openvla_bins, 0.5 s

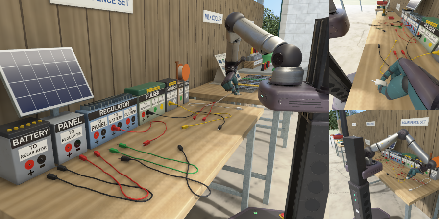R 413 -97 1478, 37 91 -20, -77 18 -61, 2, tips 15 33 124, 16 58 126, 7 44 64, -10 42 57, -22 41 51. Base. Camera 425, 0 -96 -27

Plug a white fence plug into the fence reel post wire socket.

127 87 118 128 199 148 0 128 128 128 128 128 128 128 129 128 128 128 128 128 128 128 128 128 128
